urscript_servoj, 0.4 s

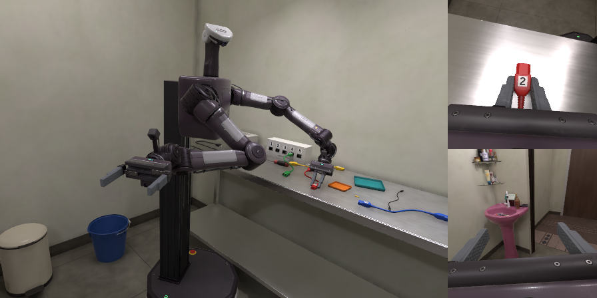R joints 52 -4 124 134 -40 -36 154, 83 -688 256, 2 -100 -7, -100 -2 2, 110. L joints 85 16 -132 41 -36 64 -153, 595 132 17, -24 -57 -79, -92 39 0, 25. Torso joints 773. Base. Camera 427 -1176 506, -23 94 -26, 97 25 6
servoj([0.8997, -0.0708, 2.1589, 2.3302, -0.6942, -0.6203, 2.6806]) # right
rq_move(0) # right
servoj([1.4836, 0.2859, -2.3113, 0.7200, -0.6299, 1.1110, -2.6790]) # left
rq_move(198) # left
set_torso([0.773])
set_base([0.000, 0.000, 0.0000])

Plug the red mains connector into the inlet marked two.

servoj([1.5568, 0.3270, -2.2994, 0.8117, -0.6655, 1.0946, -2.6730]) # left
rq_move(255) # left
